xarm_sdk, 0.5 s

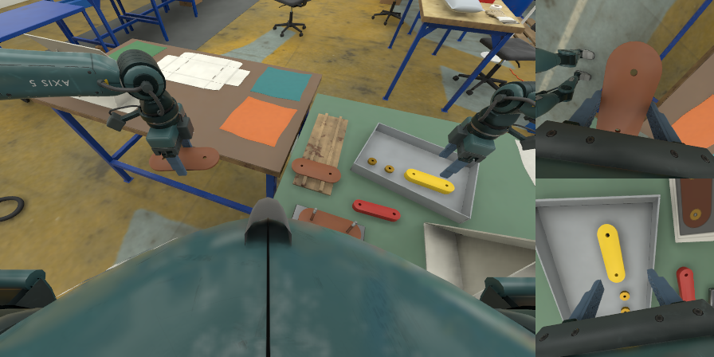R 472 -511 965, -1 0 -100, -91 41 1, 72. L 433 207 1033, 0 0 -100, 100 4 0, 71. Base. Head 0 55. Camera 101 0 1419, 57 0 -82, 0 -100 0
right.set_servo_cartesian([472.3, -511.3, 964.9, 179.4, -0.2, -114.5])
right.set_gripper_position(554)
left.set_servo_cartesian([432.6, 207.5, 1033.4, 179.8, 0.1, 92.5])
left.set_gripper_position(548)
base.move(0.0, 0.0, 0.0)
head.move(0.1, 55.0)

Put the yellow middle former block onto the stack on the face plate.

right.set_servo_cartesian([482.8, -545.4, 913.8, 179.8, -0.4, -117.4])
left.set_servo_cartesian([432.6, 207.5, 1033.6, 179.8, 0.1, 92.5])
left.set_gripper_position(471)
